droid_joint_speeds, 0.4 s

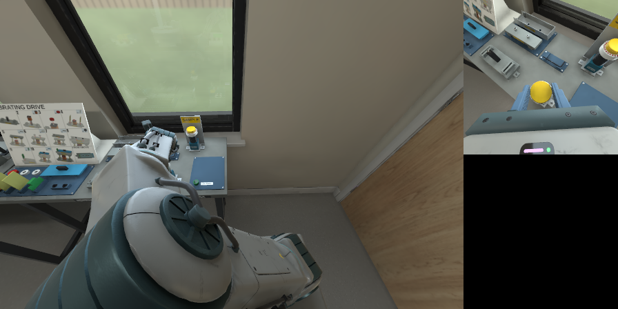R joints -110 31 -77 116 67 28 134, 434 406 966, 48 40 -78, 63 -77 -1, 44. Torso joints 408. Base. Camera 3 145 1420, 69 -5 -73, -7 -100 0

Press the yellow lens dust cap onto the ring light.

[0.10, 0.01, 0.14, 0.02, 0.11, -0.07, -0.10, 0.69, 0.000, 0.000, 0.000, 0.000]
